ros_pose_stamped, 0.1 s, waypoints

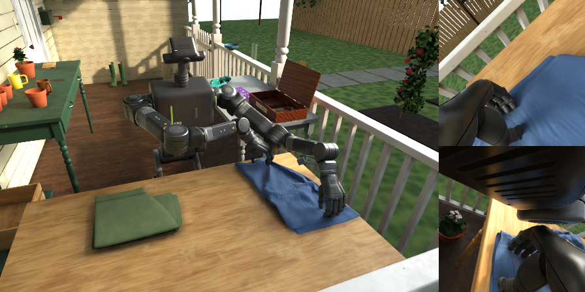R 310 308 18, 0 1 -100, 35 94 1, 50, tips 15 15 125, 21 79 125, 4 79 125, -13 79 121, -28 81 110. L 698 385 18, 1 -4 -100, -98 18 -1, 30, tips 15 -24 124, 21 -69 126, 4 -69 126, -12 -70 122, -27 -71 109. Base. Camera 1336 -247 756, -82 28 -50, 32 95 0
right_pose: {position: {x: 0.3105, y: 0.3079, z: 0.0179}, orientation: {x: -0.176, y: -0.984, z: -0.007, w: 0.000}}
right_gripper: {position: 0.0497}
right_thumb: {thumb_x: 0.0149, thumb_y: 0.0145, thumb_z: 0.1249}
right_index: {index_x: 0.0213, index_y: 0.0791, index_z: 0.1254}
right_middle: {middle_x: 0.0042, middle_y: 0.0793, middle_z: 0.1251}
right_ring: {ring_x: -0.0130, ring_y: 0.0794, ring_z: 0.1214}
right_little: {little_x: -0.0278, little_y: 0.0812, little_z: 0.1095}
left_pose: {position: {x: 0.6984, y: 0.3845, z: 0.0181}, orientation: {x: 0.641, y: -0.767, z: 0.017, w: 0.010}}
left_gripper: {position: 0.0299}
left_thumb: {thumb_x: 0.0153, thumb_y: -0.0243, thumb_z: 0.1241}
left_index: {index_x: 0.0210, index_y: -0.0690, index_z: 0.1256}
left_middle: {middle_x: 0.0041, middle_y: -0.0695, middle_z: 0.1257}
left_ring: {ring_x: -0.0121, ring_y: -0.0696, ring_z: 0.1216}
left_little: {little_x: -0.0272, little_y: -0.0713, little_z: 0.1090}
base: {forward: 0.0000, left: 0.0000, turn_left: 0.000}

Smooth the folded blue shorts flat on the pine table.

right_pose: {position: {x: 0.3078, y: 0.3063, z: 0.0128}, orientation: {x: -0.174, y: -0.985, z: -0.001, w: 0.002}}
right_gripper: {position: 0.0491}
right_thumb: {thumb_x: 0.0149, thumb_y: 0.0145, thumb_z: 0.1239}
right_index: {index_x: 0.0229, index_y: 0.0785, index_z: 0.1249}
right_middle: {middle_x: 0.0043, middle_y: 0.0794, middle_z: 0.1254}
right_ring: {ring_x: -0.0130, ring_y: 0.0792, ring_z: 0.1214}
right_little: {little_x: -0.0278, little_y: 0.0810, little_z: 0.1095}
left_pose: {position: {x: 0.7103, y: 0.3837, z: 0.0162}, orientation: {x: 0.633, y: -0.774, z: 0.016, w: 0.010}}
left_gripper: {position: 0.0294}
left_thumb: {thumb_x: 0.0160, thumb_y: -0.0246, thumb_z: 0.1246}
left_index: {index_x: 0.0211, index_y: -0.0698, index_z: 0.1250}
left_middle: {middle_x: 0.0039, middle_y: -0.0706, middle_z: 0.1261}
left_ring: {ring_x: -0.0121, ring_y: -0.0689, ring_z: 0.1217}
left_little: {little_x: -0.0272, little_y: -0.0715, little_z: 0.1090}
base: {forward: 0.0001, left: 0.0002, turn_left: 0.000}
